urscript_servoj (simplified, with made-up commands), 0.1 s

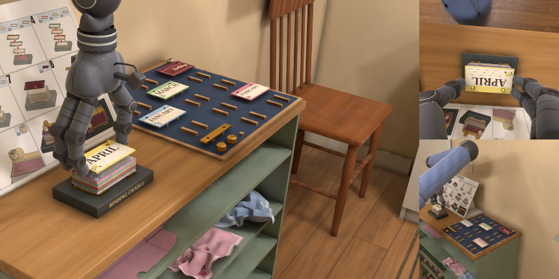R joints 114 5 -112 100 -66 20 105, 695 148 878, 0 1 -100, 19 98 1, 95, tips 0 -60 177, 15 58 178, -15 57 178. Torso joints 562. Camera 264 880 1346, 27 -84 -46, -94 -34 7
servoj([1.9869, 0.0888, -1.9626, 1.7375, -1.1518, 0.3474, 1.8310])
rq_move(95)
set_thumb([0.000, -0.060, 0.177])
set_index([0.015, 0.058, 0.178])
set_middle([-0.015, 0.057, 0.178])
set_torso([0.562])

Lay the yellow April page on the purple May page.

servoj([1.9818, 0.0884, -1.9640, 1.7389, -1.1501, 0.3416, 1.8322])
rq_move(120)
set_thumb([0.000, -0.052, 0.177])
set_index([0.015, 0.051, 0.178])
set_middle([-0.015, 0.050, 0.178])
